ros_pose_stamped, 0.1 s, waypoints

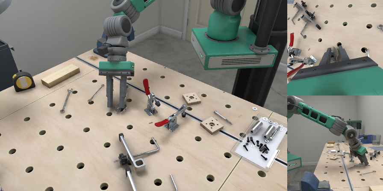R 564 448 24, 8 57 -82, 95 -29 -11, 32. Camera 508 1107 566, -5 -79 -61, -100 7 -1
pose: {position: {x: 0.5636, y: 0.4482, z: 0.0241}, orientation: {x: -0.777, y: -0.553, z: -0.207, w: 0.220}}
gripper: {position: 0.0316}

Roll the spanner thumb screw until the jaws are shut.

pose: {position: {x: 0.5632, y: 0.4500, z: 0.0221}, orientation: {x: -0.779, y: -0.553, z: -0.202, w: 0.215}}
gripper: {position: 0.0314}
